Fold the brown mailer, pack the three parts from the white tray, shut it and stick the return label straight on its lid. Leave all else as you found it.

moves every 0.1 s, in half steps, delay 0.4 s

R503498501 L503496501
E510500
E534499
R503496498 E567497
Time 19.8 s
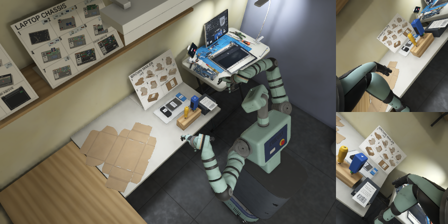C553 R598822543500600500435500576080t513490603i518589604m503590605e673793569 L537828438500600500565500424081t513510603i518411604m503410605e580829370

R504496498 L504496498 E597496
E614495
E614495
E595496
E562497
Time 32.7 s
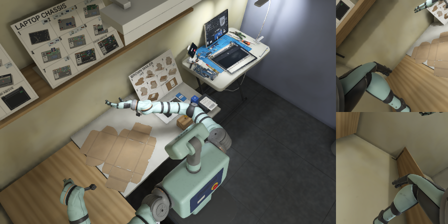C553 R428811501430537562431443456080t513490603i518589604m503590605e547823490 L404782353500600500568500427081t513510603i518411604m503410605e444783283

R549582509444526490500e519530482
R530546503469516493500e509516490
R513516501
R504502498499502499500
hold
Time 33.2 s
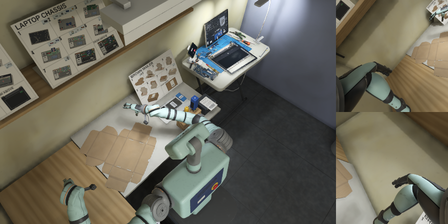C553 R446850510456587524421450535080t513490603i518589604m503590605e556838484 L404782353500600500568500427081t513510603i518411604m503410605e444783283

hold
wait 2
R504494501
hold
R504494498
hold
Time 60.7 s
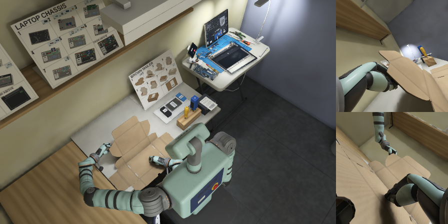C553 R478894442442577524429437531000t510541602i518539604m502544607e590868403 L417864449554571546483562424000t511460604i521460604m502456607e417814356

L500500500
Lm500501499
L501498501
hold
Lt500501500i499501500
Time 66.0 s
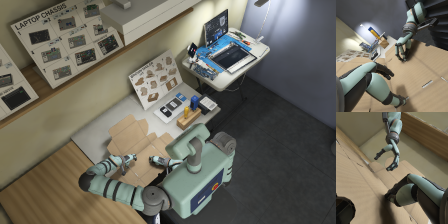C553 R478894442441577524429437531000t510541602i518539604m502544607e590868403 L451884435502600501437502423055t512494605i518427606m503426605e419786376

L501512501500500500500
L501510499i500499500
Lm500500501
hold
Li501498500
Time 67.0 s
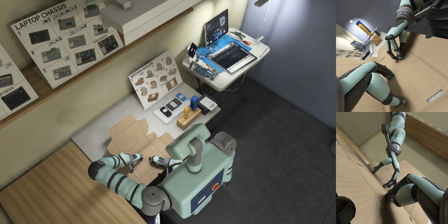C553 R478894442442578524429437531000t510541602i518539604m502544607e590868403 L456893439500600500435500424054t512495605i518428605m503427605e422792382

R558482472502474504500i499510497
R564486469499472504500 Li500496500
R564488466499472504500
R562488467499472504500 Li500495500
R562488467499472504500
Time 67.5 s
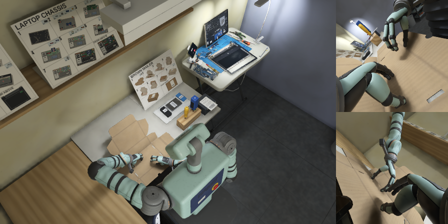C553 R488887437438576516426436519037t513514605i518564606m504564605e605866414 L456893439500600500435500424054t513494604i518428605m503427605e422792382

R547492475500478503500 Lt500500501m500499502
R521496489 Li500494500
hold
hold
Li500502500m500497502
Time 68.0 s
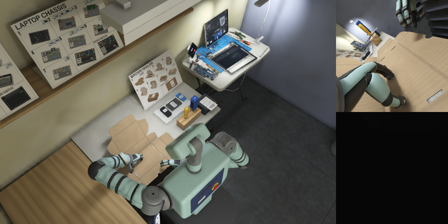C553 R504884428433574501426433502040t513513604i518566605m504566605e623857431 L456893439499600500435500424054t513495604i518428605m503427605e422792381

Lt500495500i500504501m500500501
Lt500488499i500509500m500503500
Re501498514 Lt501481498i500512500m500505500
Re498496526 Lt500485498
R500498500e497494530 Lt500495500i500510500m500502500
Re497494533 Lt499513501i500503500m500499501
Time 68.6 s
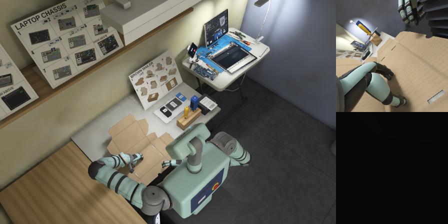C553 R505884428433574500426433501040t513513604i518566605m504566605e623857432 L457893440499600500435500424054t513493605i518425606m504428605e422792382

Re495494538 Lt499516501i500499500m500495501
Re492492547 Lt500514500i501500500
Re487490559 Lt500511500i500501500m500495501
Re479486573
Re469480588 Lt500501500m500496501
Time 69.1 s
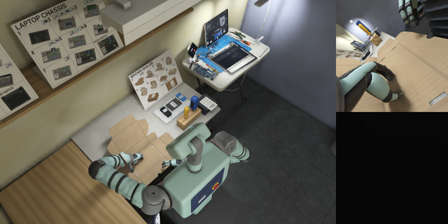C553 R505884428433574500426433501040t513513604i518566605m504566605e622855440 L457893440500600500435500424043t513484604i518427605m504430605e422792382

Re456474595 Lt500499500i500503500
Re454474586 Lt500498500i500504500m500495501
hold
Re489494515
Li500505501m499494502
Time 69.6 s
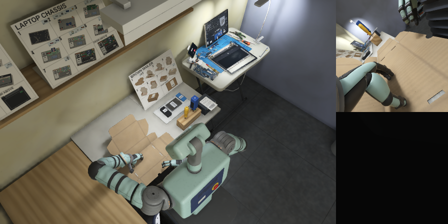C553 R505885428433574500426433501040t513513604i518566605m504566605e615851461 L456893439499600500435500424057t513496604i518425605m504428605e422792382

hold
Li500506501
R501508501500498500500
R503520503500496500500 Li500506500m499493502
R504528504500496500500 Li500507500
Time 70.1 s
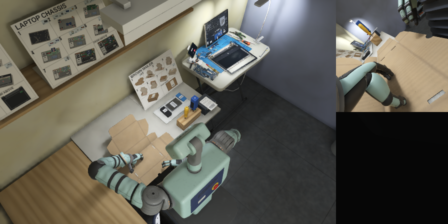C553 R505884428433574500426433501040t513513604i518566605m504566605e611848467 L456893439499600500435500424056t513495604i518425605m504428605e422792382

R506530505500496500500
R506530505500496500500
R506528505 Lm500492501
R498520511500498500500
R485506519e484498515
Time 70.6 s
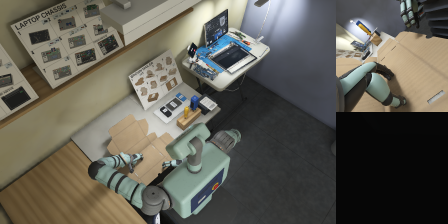C553 R505890429433574498426433499040t513513604i518566605m504566605e612849466 L457893439499600500435500424055t513495604i518427605m503428605e422792382

R477498522e481498518
R478498524e482500514 Li500504500m500491501
R481486518501504493500e489498512
R485470511501510484500 Li500503500
R486460509500514479500
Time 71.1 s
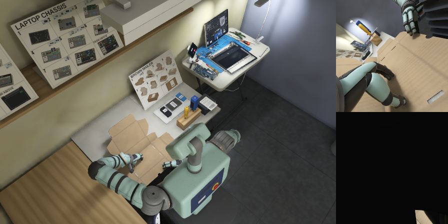C553 R504895432433574497426433497040t513513604i518566605m504566605e609849468 L456893439499600500435500424054t513495604i518428605m503428605e422792382

R486458509499516475500t499504500
R484460512497520473500t498506500
R481462515498522476500t498507500 Li501503500
R478466518498524479500t498508500 Lm500492502
R477470522498528482500t499509500e456520498
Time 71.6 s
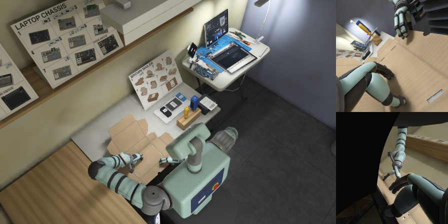C553 R500889436442582502418442504045t514508604i518566605m504566605e604847473 L456893440499600500435500424055t513495604i517427605m503427605e422792381

R476474527498530485500
R476478529497530486500t499509499 Li500501500m500493502
R474486531497532489500 Lm500494501
R473492532495532490500t500510499 Li500499500
R474496531497530492500t501510499 Li499498500m501496502
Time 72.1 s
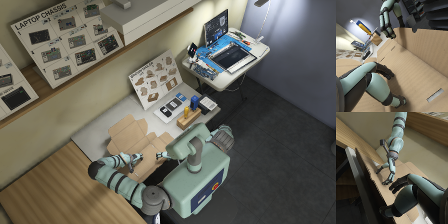C553 R495881442461591510412460525043t512510605i518566605m504566605e593851473 L456893440499600500435500424055t513495604i518429605m503425605e422792381

R476500529497526492500t502510499e461522475 Li499497500
R479504526497522494500t502510499e465514482 Lm502497502
R481508526498518496500
R483510525498518496500t502509499 Lm502498502
R483510522498516496500
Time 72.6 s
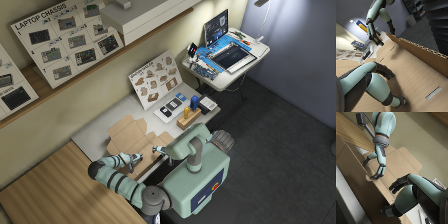C553 R489880450474595515419470551041t511512604i518566605m504566605e583859465 L456893440499600501436500424056t513495604i518429605m502424605e422792381

R489506515498510496500 Lm502499501
R496502507499506499500
Lm503500501
hold
Rt500506500i500499500m500499500 Lt500499500i500501500m502500501
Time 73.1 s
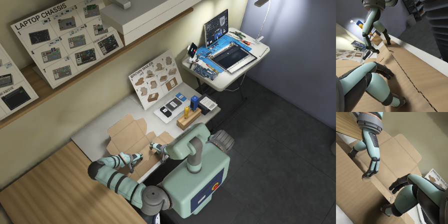C553 R484883456481597515427476564039t513514604i518566605m504566605e577862461 L456893440499600501436500424056t513495604i517427605m503425605e422792381

R504500490495502493500t500501500i500495500m500495500 Lt500493500i500507500m501506501
R513500474485502484500t500499500 Lt500488500i500512500m500512500
R518500465479502478500i500495500m500495500e483518463 Lt500488500i500512500m500512500
R518500462478502477500i500495500m499495500e477518454 Lt500491500i500512500m501512500
R515504463481504477500i500495500m499495500e476520449 L498510493t500497500m501510500
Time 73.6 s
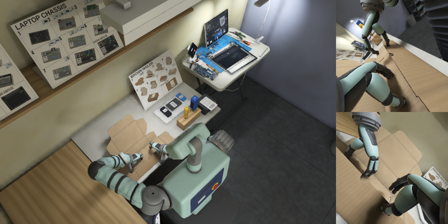C553 R484883456484598514427479566035t512516604i518565605m504564605e577863459 L456893440499600501436500423054t513493604i517427605m503425605e422792382

R514510467482504478500i500495500m500495500 Lt500497500i501510500m500505500
R512518475487502485500i500495500m500495500 Li501503500m500501500
R506526487494502492500i500495500m500495500 L498510493t501481495i501513497m500505498
R503530494i500494500m500495500 L498490493t503467486i500525493m500510496
R500530500499500499500i500494500m500495500 L500460494t505462480i500531490m500514495
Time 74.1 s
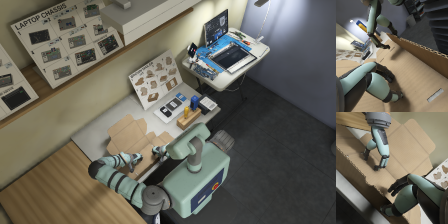C553 R490885446505600494428507569030t513513604i518556605m503556605e572868447 L457893440500600500435500424034t513482605i517432606m504440605e422792382

R501520501i500494500m500495500 L500434497t499514504i500496502m500497502
Ri500494500m500495500 L501428496500498500500i500491504
R503498497t500502500m500499500 L500448494500496497500i500492503
Rt501517497i499490496m500496498 L500480494500498497500
Rt503533490i498482490m501491495 L501496499
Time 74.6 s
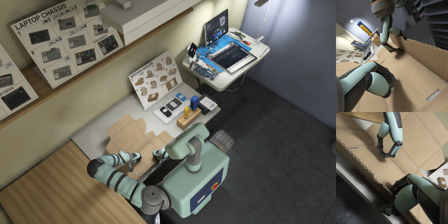C553 R490892444509599491428513569022t513514604i518548606m503549605e573868446 L456886439499600499435499424000t514457597i518450602m503450602e422784382

Rt505540481i498475483m501487492
Rt503527486m501491494
Rt503529485i497475485m500489495
R501496499
R501498499t504530484i497475485m498488495 L500494494501496499500
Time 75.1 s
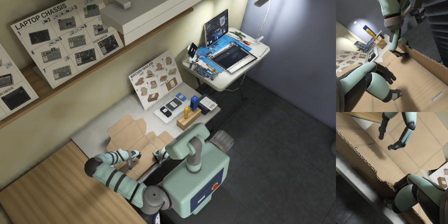C553 R490892444509599491428512569000t514530602i518540603m504541602e573868447 L456879439500600499437500423025t513479604i518442605m503442605e422779379

R503504500t504531482i497475484 L484480470513476477500
R503512500 L463464442523454454500
R501518496501500499500 L455470437523452454500
R503524497t505533481i497477485 L459486447521460462500
R504524498 L468494458520464467500
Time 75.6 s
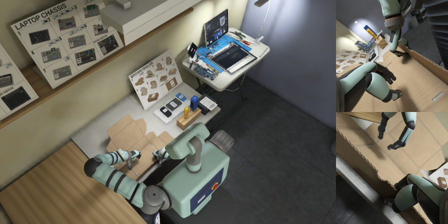C553 R490892444508599491428512569000t513528603i517538604m504539603e573868447 L455878436507600504443507418025t513479604i518442605m503442605e418782371

L471496460518464468500
L473496459518466468500
L473496459518466468500
L469498463515464465500
L462502471511464464500
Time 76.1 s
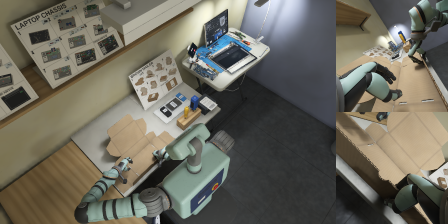C553 R490893445508599492428511569000t513528603i517536603m504538602e574868447 L446873423535588531486538408025t513479604i518442605m503442605e416805328

L453506487503466464500
L442510501496468463500
L438514511490472461500
L436516517487474461500
L434516519485474460500
